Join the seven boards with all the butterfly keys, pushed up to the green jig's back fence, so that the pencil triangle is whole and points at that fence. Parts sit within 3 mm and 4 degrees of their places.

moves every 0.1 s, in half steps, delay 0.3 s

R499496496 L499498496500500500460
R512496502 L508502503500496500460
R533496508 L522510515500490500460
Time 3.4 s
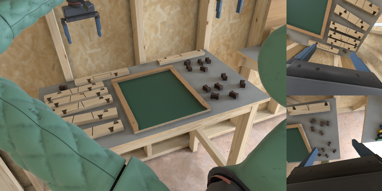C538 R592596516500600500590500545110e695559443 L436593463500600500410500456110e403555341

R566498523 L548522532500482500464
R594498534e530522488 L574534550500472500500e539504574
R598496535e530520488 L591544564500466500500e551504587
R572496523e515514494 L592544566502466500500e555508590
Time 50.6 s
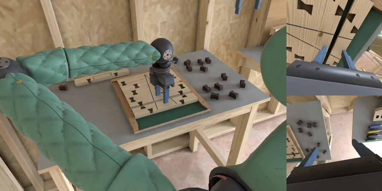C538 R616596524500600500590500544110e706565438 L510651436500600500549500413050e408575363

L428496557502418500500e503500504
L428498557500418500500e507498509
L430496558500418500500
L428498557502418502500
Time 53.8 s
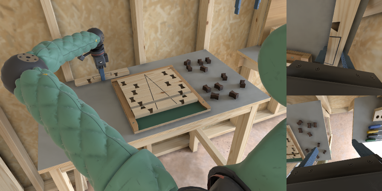C538 R615596524500600500590500545110e706565438 L436661499500600500467500595045e417579375

L500476498
L503456492502504500500
L521440475500524500500
L542436455500546500500
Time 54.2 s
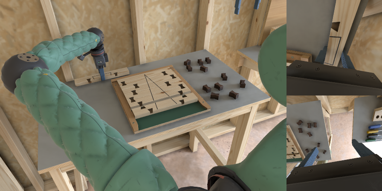C538 R615596524500600500590500545110e706565438 L436661499500600500467500595045e417579375

L560458439500564500500
L570482428500578498500e483494478
L574498423498584498500
L574498423498582500500
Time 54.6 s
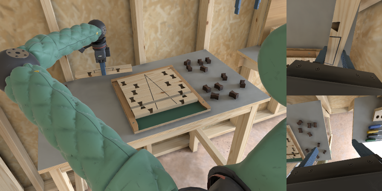C538 R615596524500600500590500545110e706565438 L443649493499600501490499600045e415573371

L574498425498582500500
L574496423498584500500
L576498423498584498500e489508489
L577498421500584498500
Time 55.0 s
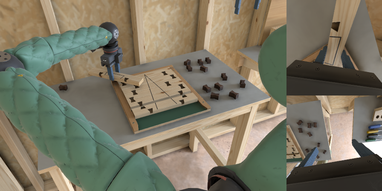C538 R615596524500600500590500545110e706565438 L459649477499600500550500586045e409570362

L577498421500584500500
L574500423498584500500
L574498425498584500500e499510504
L574498425498582500500e501506506
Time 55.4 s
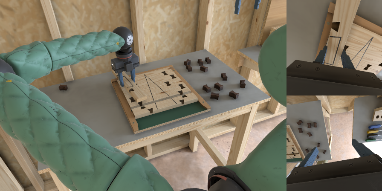C538 R615596524500600500590500545110e706565438 L475648460500600501592500540045e405570357

L576496423500582500500e505506511
L576498423500582498500e504510513
L577498421498584498500
L574498425498582500500
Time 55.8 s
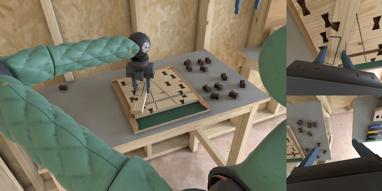C538 R615596524500600500590500545110e706565438 L491648444499600500598501478045e404571355

L574498425500582500500
L569498430500576500500e515508526
L551508446500556500500e515510526
L530516468498534498500e509516521
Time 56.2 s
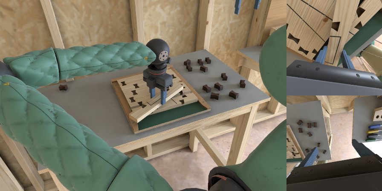C538 R615596524500600500590500545110e706565438 L508649428499600500566501425044e405572357

L512514485498516498500
hold
hold
hold
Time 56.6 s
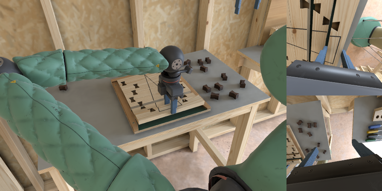C538 R615596524500600500590500545110e706565438 L517651418500600500534500406044e407573360

L501508496499498504500
L501520496497498508500
L502518500
L505506505
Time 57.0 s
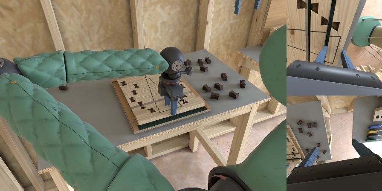C538 R615596524500600500590500545110e706565438 L517652418500600500534500406044e407573361

L503504506501500496500
L497506508503500492500
L494506513
L494502513
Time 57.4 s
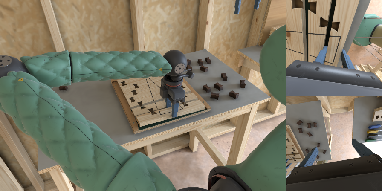C538 R615596524500600500590500545110e706565438 L518655419497600498534500406044e409574364

L499498508
hold
L500498500502500498500
hold
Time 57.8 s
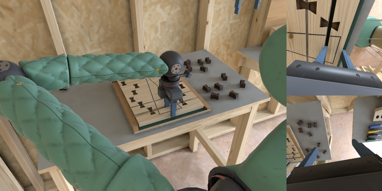C538 R615596524500600500590500545110e706565438 L517657421500600499534500406044e408577363

hold
L502496498500500498510
L502496498500500500505
L502494498
L500494498502500500500
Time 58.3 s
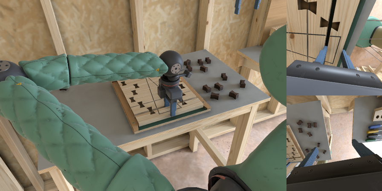C538 R615596524500600500590500545110e706565438 L517657422500600500534500406044e408577363

L498496498512500504500
L499496496521500507500
L499492496529500510500
L498488498531500512500e506476499
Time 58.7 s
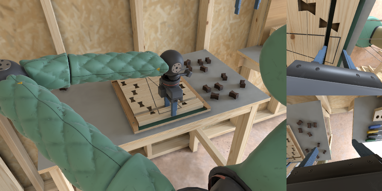C538 R615596524500600500590500545110e706565438 L517656422500600500534500406049e408577364

L498488504523500509500e510480503
L497494510513500506500
L494498513506500503500
L492500515
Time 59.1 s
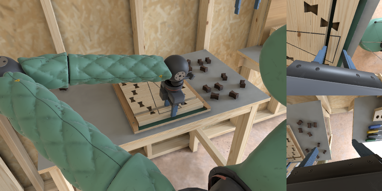C538 R615596524500600500590500545110e706565438 L517655422493598519534520408049e409572362

L493498511
L495498505
L498498502502500500500
hold
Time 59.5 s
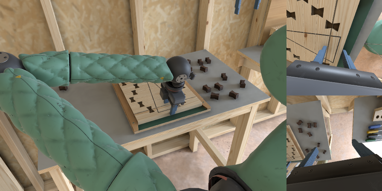C538 R615596524500600500590500545110e706565438 L516655425490596525533527409049e409571363

hold
L499494496498500500500
L501488492498500498500
L503474494
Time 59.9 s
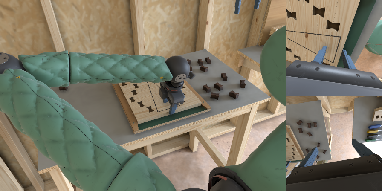C538 R615595524500600500590500545110e706565438 L516655426490596525533527409050e409571363

L508464497500498500500
L543468510496494499500e541482544
L582478523492488497497e568486579
L607490532491486495500e588494598
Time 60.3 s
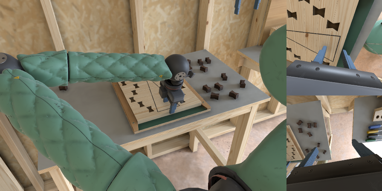C538 R615596524500600500590500545110e706565438 L516653425491597524533525409049e409570362

L613496535491484495500e591502596
L611498532491484495500e593512593
L611498530491484493500e596518587
L609496530491484493500e595514577
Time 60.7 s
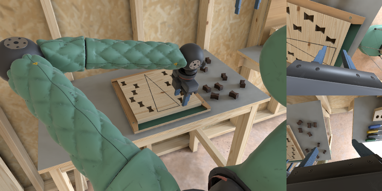C538 R615595524500600500590500545110e706565438 L528648429491598519539521410049e422566375

L613496533491484493500
L615498533493484493500
L613500533493484493500
L611502532493484493500
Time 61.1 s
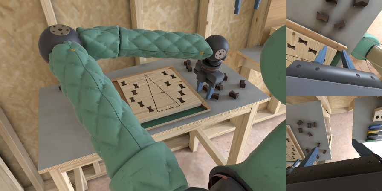C538 R615596524500600500590500545110e705565438 L555648437493599510552512415046e442567392

L599506529493486493500
L562520518497492494500
L522528505
L502518498
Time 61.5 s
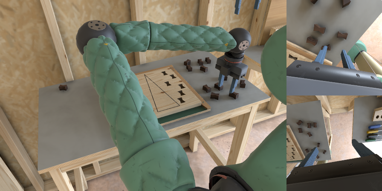C538 R615596524500600500590500545110e705565438 L577648444497600503561505421046e463570405

L498504498
hold
hold
L498508498
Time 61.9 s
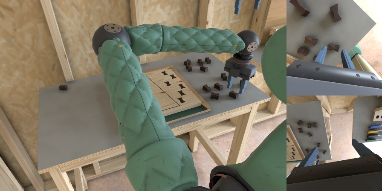C538 R615596524500600500590500545110e705565438 L589653447500600500565501424046e470575409

L498518498498502500500
L499522496e507518507
L499520496500502500460
L500510498502502500460
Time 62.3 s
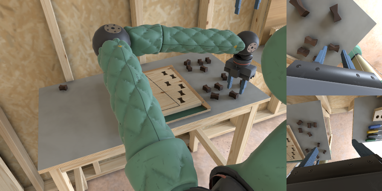C538 R616596524500600500590500545110e705565438 L589654447500600501565501424046e470575410

L500502498500500500460
L498498498500500500490
L499494496500500500490
L499478496500500500490
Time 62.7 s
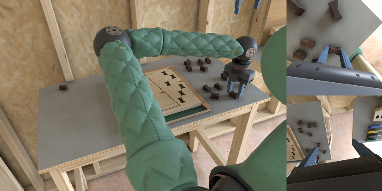C538 R615596524500600500590500545110e705565438 L588659447500600500564500423036e471577410

L494458497
L473436492500502500500
L446428483500506500500
L411448472498510500500
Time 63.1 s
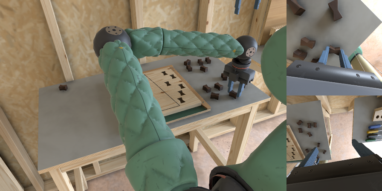C538 R615596524500600500590500545110e705565438 L588658447500600500564500423033e471576410

L387480467496512501500
L379500466496512501500
L375502466496514501500e402514445
L379502466496514503500e409512442
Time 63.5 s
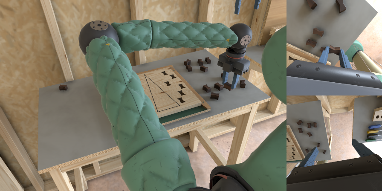C538 R615596524500600500590500545110e705565438 L580646445500600500561500421033e459571403

L377500466496512503500e407514436
L378500464496512501500e410518430
L375498466496514501500
L377500466496514503500
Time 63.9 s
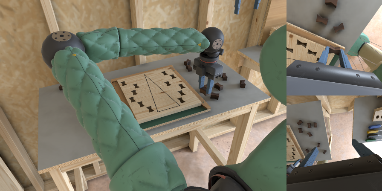C538 R615596524500600500590500545110e706565438 L551646438498600497552498415033e437572391

L379500466498512504500
L381500467498512504500e432514419
L389498470498512504500e443512424
L413498475498510502500e456512438
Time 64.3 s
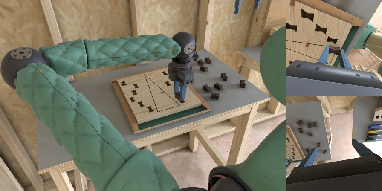C538 R615595524500600500590500545110e706565438 L524646431497600494543496410033e416575373

L444500483498506502500
L473498492
hold
hold
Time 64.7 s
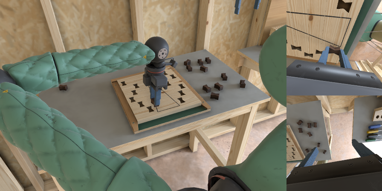C538 R615595524500600500590500545110e706565438 L501647425495600493536496407033e402577355

hold
L499514496
L499528494
L499526496
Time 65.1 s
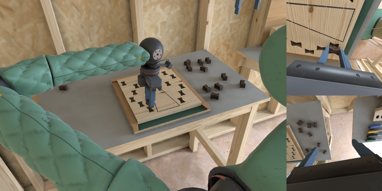C538 R615596524500600500590500545110e706565438 L497647424494600492535495406033e401577353

L500512498
L504504499
L506502501
L504504502
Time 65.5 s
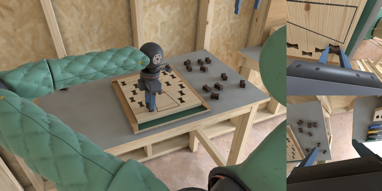C538 R615596524500600500590500545110e706565438 L497651424494600492535495406033e400580353

L499504504502500498500
L498508502507500495500
L498508498511500491500
L499508496511500491500
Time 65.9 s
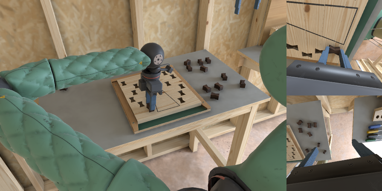C538 R615596524500600500590500545110e706565438 L498651424493599492535495406033e401580354

L499508496509500493500
L499504496
L498502498502500498500
hold
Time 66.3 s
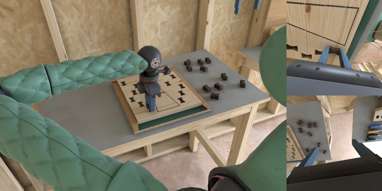C538 R615596524500600500590500545110e706565438 L497654424498600498534499406033e398583350

hold
L498500498500500500510
hold
L499498496
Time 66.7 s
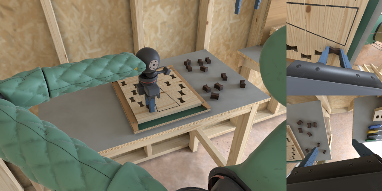C538 R615596524500600500590500545110e706565438 L497654425500600500534500406033e397584349

L499494496
L504474499500498500500
L516460502500494500500
L557468515500480500500e537474555
L601484531500466500503e566474597
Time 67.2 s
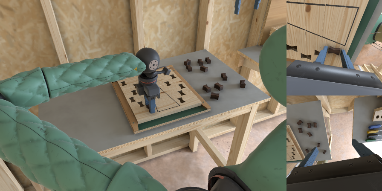C538 R615596524500600500590500545110e706565438 L497654424500600500534500406043e397584349

L624494540500460500500e584482616
L626498538500458500500e590486612
L624498536502458500500e593488605
L624496536502456500500e598488599
